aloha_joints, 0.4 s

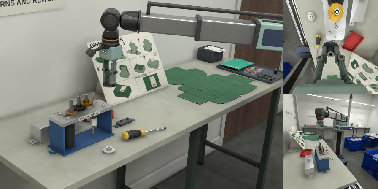R joints 48 93 183 183 0 -93 132, 605 -609 1007, 0 0 -100, 0 -100 0, 20. Torso joints 704. Camera 1678 520 1581, -69 -62 -38, -68 73 5
[0.832, 1.620, 0.183, 0.183, 0.001, -1.620, 2.309, 0.20, 0.704]

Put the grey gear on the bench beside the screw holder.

[0.894, 1.480, 0.142, 0.142, 0.000, -1.482, 2.247, 0.16, 0.704]
